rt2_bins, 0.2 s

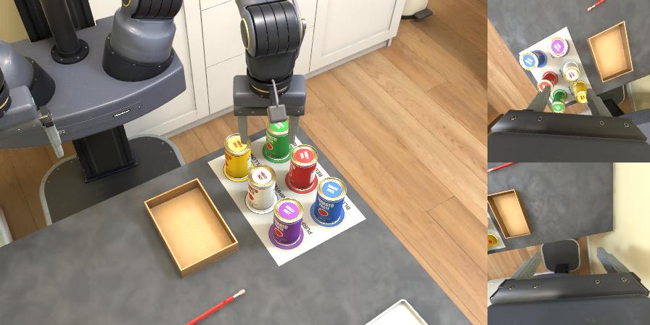R 443 -134 240, 0 0 -100, 0 -100 0, 110. L 519 257 191, 0 0 -100, -41 -91 0, 70. Camera 1048 -17 874, -57 24 -79, 41 91 -1

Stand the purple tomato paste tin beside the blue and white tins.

1 128 128 128 128 128 128 0 128 128 128 128 128 128 92
